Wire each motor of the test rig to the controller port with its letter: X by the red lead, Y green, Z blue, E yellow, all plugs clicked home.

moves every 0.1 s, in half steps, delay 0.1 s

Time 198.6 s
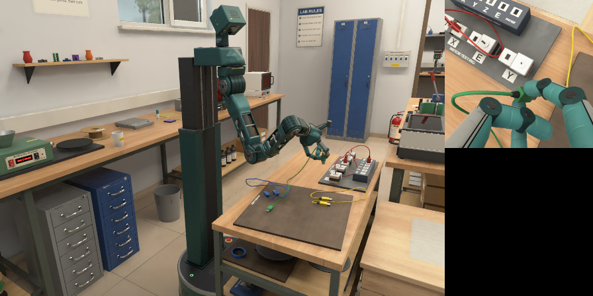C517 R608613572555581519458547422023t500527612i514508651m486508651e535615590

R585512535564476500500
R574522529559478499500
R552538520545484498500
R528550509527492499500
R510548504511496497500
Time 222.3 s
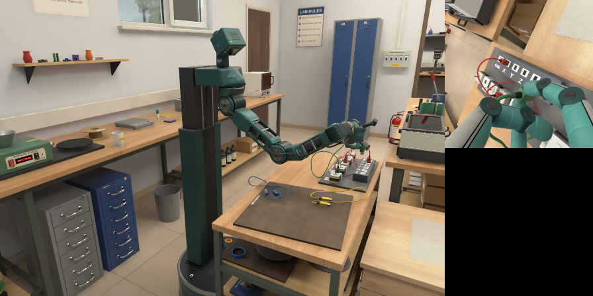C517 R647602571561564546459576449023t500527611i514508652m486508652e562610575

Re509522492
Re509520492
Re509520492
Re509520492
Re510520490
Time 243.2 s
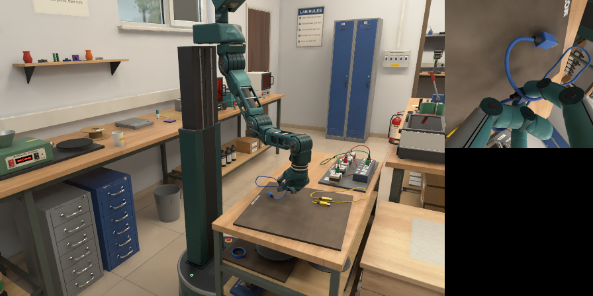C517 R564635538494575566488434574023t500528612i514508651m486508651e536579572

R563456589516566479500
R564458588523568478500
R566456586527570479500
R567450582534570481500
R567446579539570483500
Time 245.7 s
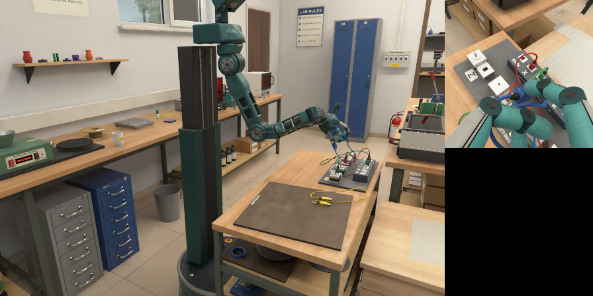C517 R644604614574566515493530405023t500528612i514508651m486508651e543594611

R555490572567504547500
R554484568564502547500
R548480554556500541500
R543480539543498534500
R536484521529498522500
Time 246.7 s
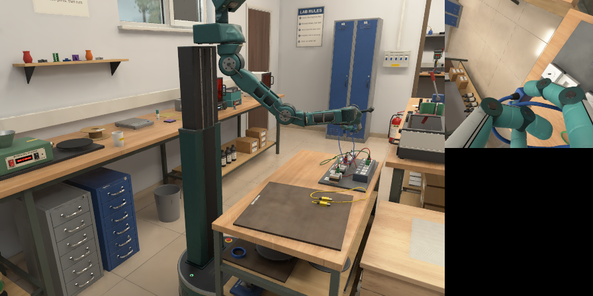C517 R662599637536568565459573446023t500528612i514508651m486508651e571573607

hold
R499508499
R499522499e500518500
R500538500e500534500
R500552500e500544500
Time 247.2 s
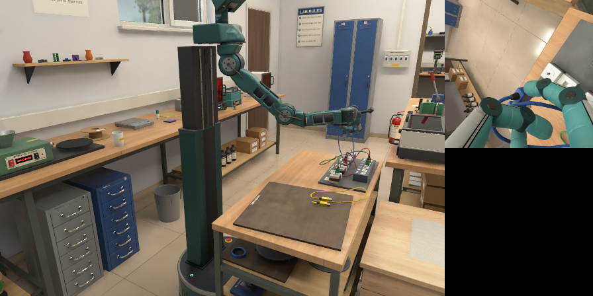C517 R662601637536568564459573446023t500528612i514508651m486508651e571574607

R501550499e500542500
R501544499e500542500
R500542500e500544500
R500542500e500544500
R500544500e500544500
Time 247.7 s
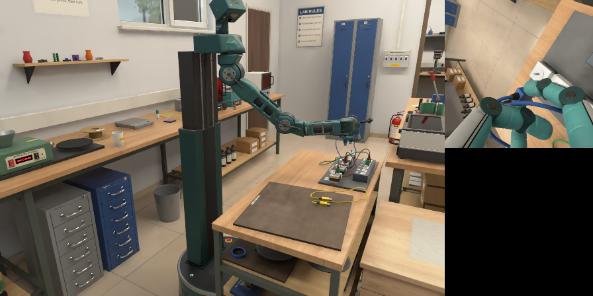C517 R663613636536568564459573446023t500528612i514508651m486508651e571586607

R500542500e500544500
R500540500e500544500
R500532500e500544500
Re500530500
hold
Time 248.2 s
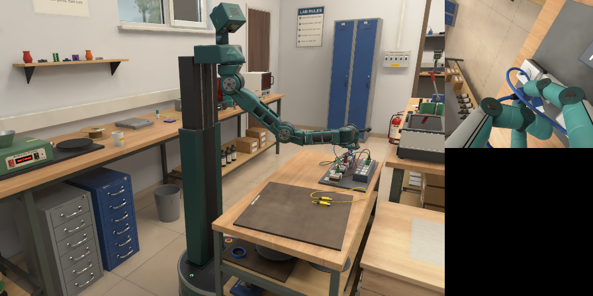C517 R663624636536568564459573446023t500528612i514508651m486508651e571597607

hold
hold
hold
R501512499499500499500
R501522499499500496500
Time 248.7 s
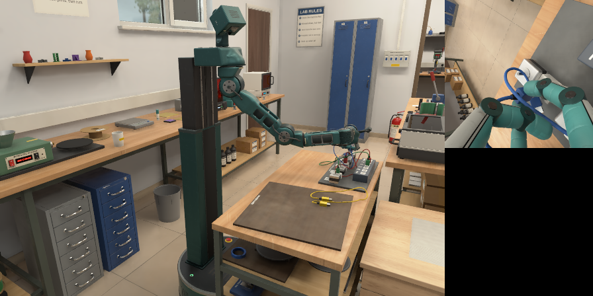C517 R663624636536568564459573446023t500528612i514508651m486508651e571598607

R503524497
R503520497500500497500
R501514499
R500514500
R500514500
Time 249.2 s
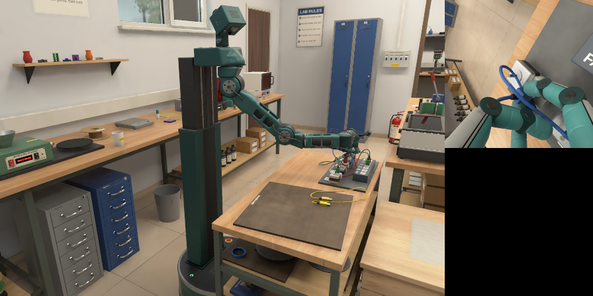C517 R663629636538567564461574445023t500528612i514508651m486508651e571598607

R500514500
R500514500
R500514500
hold
hold
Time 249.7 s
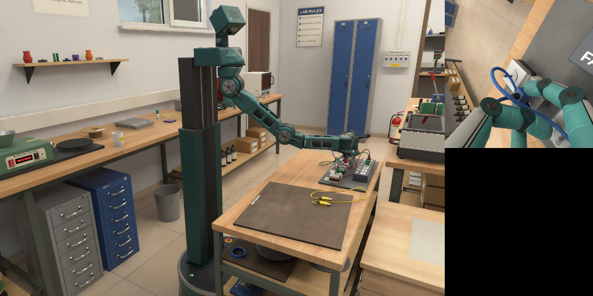C517 R663631636538567564461574445023t500528612i514508651m487508651e572597607

hold
R501516504
R501522504
R501524504
R501526504
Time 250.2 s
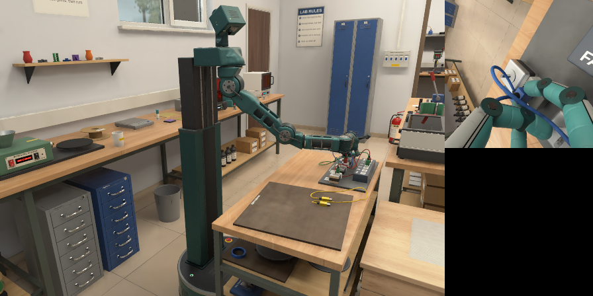C517 R663632636538567564461574446023t500528612i514508651m487508650e572597607

R503530506
R503532506
hold
R501522504
R500516503
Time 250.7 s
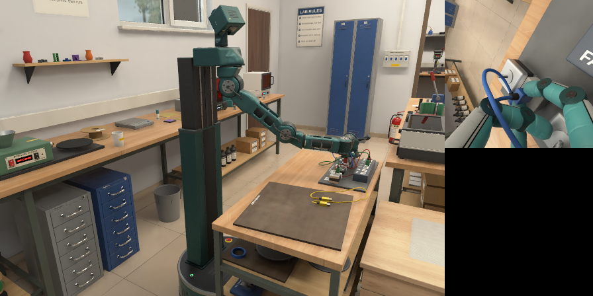C517 R663634636538567564462575445023t500528612i514508650m487508650e573596607

R499510501
R500504500
R499500499
R499498499
R500496500
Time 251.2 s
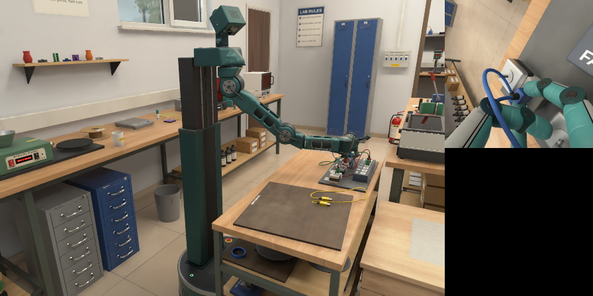C517 R663633636537567564461574445023t500528612i514508651m486508650e572597607

hold
R500496500
hold
hold
Ri509505499m491505499
Ri508505498m492505498
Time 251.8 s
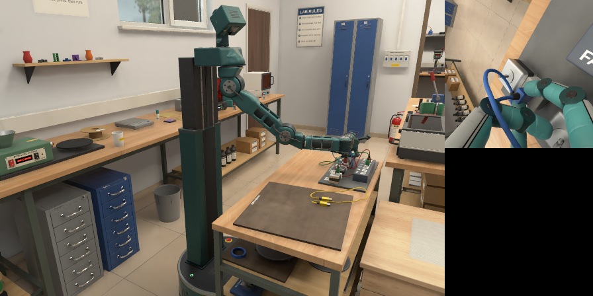C517 R663633636537567564461574445025t500528612i515509651m485508650e572597607

Ri508505498m492505498
R497500500i506503501m494504501
Ri501500503m499501503
Ri498499503m501499503
hold
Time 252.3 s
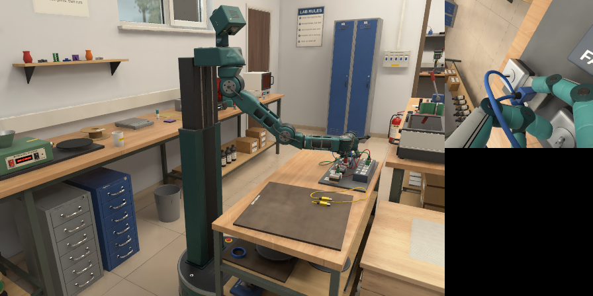C517 R663632636538567564461574445037t500528612i523513651m477513651e572598607

Rm503498501
Rm504498501
Rm504498502
hold
Rm501500501
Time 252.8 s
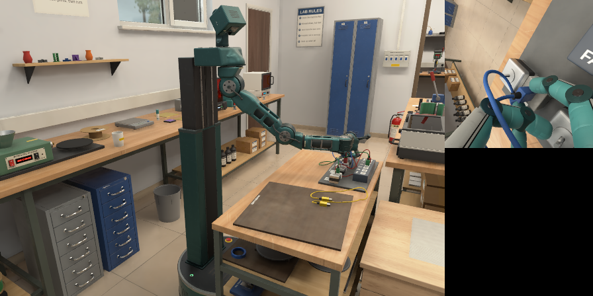C517 R663633636537567564461574445032t500528612i521512652m482510653e572598607

Rm498501499
Rm495503498
Rm492505498
Rm496502499
Rm500500501
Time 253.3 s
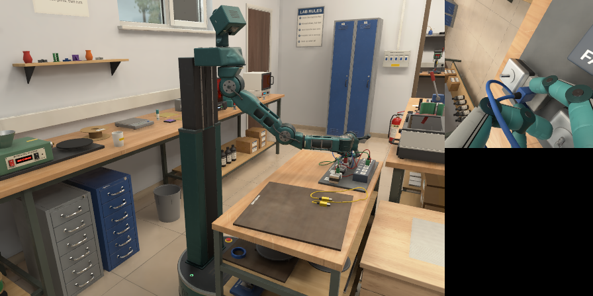C517 R663633636537567564461574445036t500528612i521512652m477513651e572598607

Rm503498501
hold
R500494500
R499486499
R496472493
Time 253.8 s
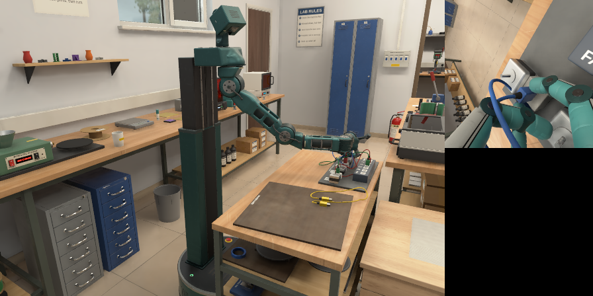C517 R663632636537567564461574445033t500528612i521512652m480512652e572598607

R492460486
R488450478
R486446474
R484446471
R482448473
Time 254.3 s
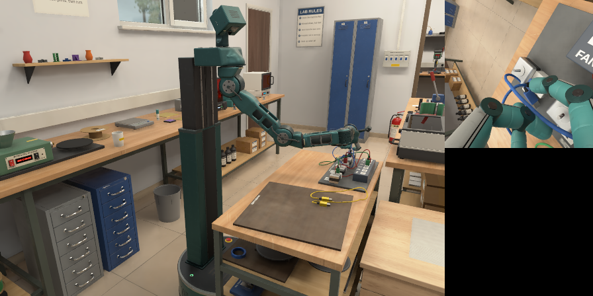C517 R660619631538567564461574445033t500528612i521512652m480512652e569600605

R482448473
R484448471
R484450471
R485452473
R486460480
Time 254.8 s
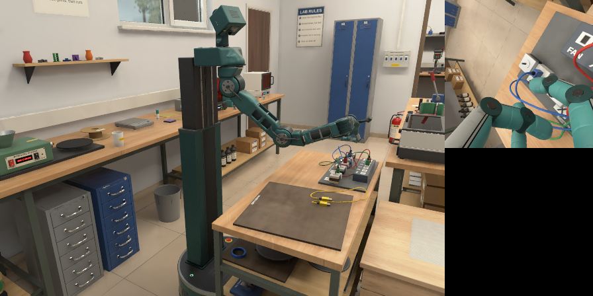C517 R656606624538567564461574445033t500528612i521512652m480512652e568599601

R492472486
R496486493
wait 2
R500500500
hold
R498500504494498497500
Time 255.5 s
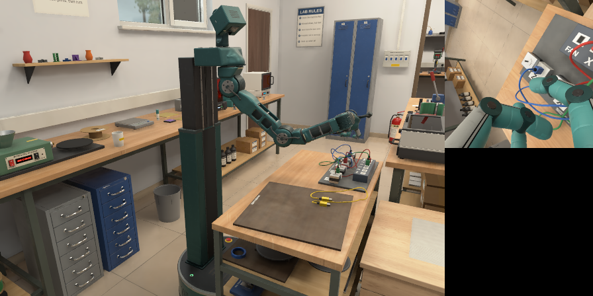C517 R655603622538567564461574445033t500528612i521512652m480512652e569598599

R498504510485496493500
R495508524468494484500
R492514538451490478500
R488518548436486476500
R487520553427484476500
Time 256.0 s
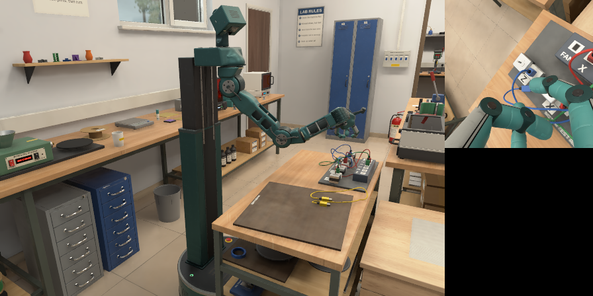C517 R654605627543577547473561425033t500528612i521512652m480512652e568600604

R489520555423480483500
R489522555422478491500
R490522554422478499500
R492526552422478508500
R492528549422478519500
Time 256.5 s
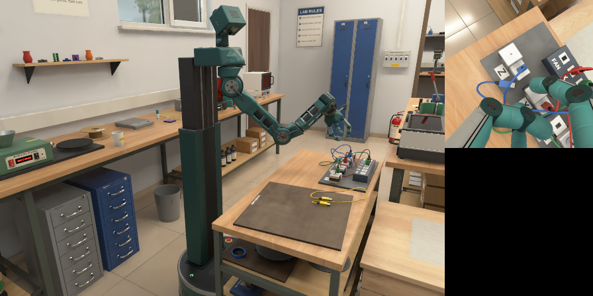C517 R651612640547588493497494400033t500528612i521512652m480512652e571601626

R493534545424478528500
R496538537428480535500
R499544528433484539500
R500546517444488534500
R501550504461490526500
